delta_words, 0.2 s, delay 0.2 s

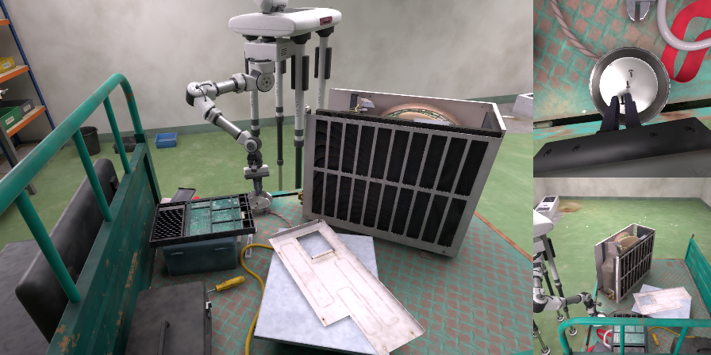R -67 821 1216, 7 96 -28, -97 0 -22, 10. Camera 891, -2 52 85, 100 4 0

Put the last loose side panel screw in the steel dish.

R left 2 down 11 away 1 tipaway 0 close 2
